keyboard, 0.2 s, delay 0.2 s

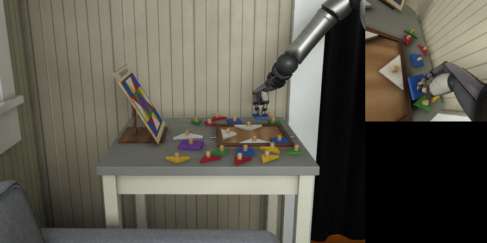R 269 350 1389, 0 100 0, -60 0 80, 1, tips 12 29 105, 14 49 106, 6 36 56, -9 34 51. Base. Camera 406, -1 27 96, 100 2 0

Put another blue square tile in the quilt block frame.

> d6 f7 s12 e1 x1 middle 0 1 -1 ring 0 1 -1
